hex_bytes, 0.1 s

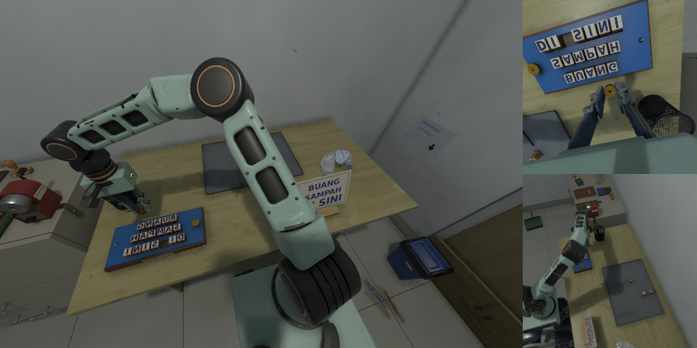R -402 515 295, 0 100 0, -95 0 -30, 24. Base. Camera 604, 0 76 65, 100 0 0

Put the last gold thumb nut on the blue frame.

89A9288047F97F45D7FFE800800800
